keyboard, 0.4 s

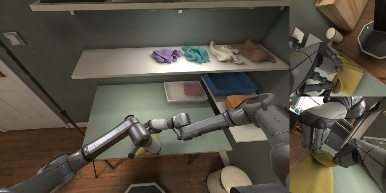R 12 733 323, -55 84 -4, -84 -55 -2, 1, tips 18 49 134, 26 62 138, 7 70 134, -11 59 131. L 18 735 236, -25 91 31, -90 -34 27, 0, tips 16 -37 136, 25 -54 136, 7 -54 136, -11 -51 131. Base. Camera 1622, 0 76 65, 100 0 0

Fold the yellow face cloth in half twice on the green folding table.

R> d25 f19 w4 i1 q1 j5 x1 L> d24 f20 w3 k2 e6 j9 x1
